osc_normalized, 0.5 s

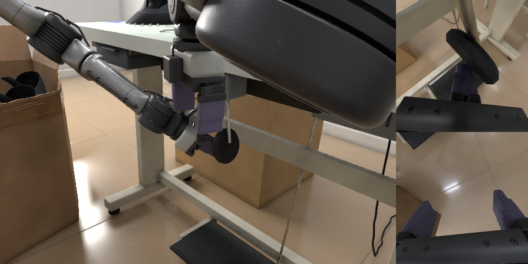R 355 -270 681, 1 1 -100, -32 -95 -1, 94. L 562 -119 497, 67 -50 -55, -70 -68 -22, 0. Camera 27 -629 854, 63 67 -39, 74 -67 2

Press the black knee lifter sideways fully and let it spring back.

[0.001, 0.001, 0.000, 0.000, 0.000, 0.001, -1.00, 0.000, -0.112, -0.001, 0.000, 0.000, 0.000, 0.99]
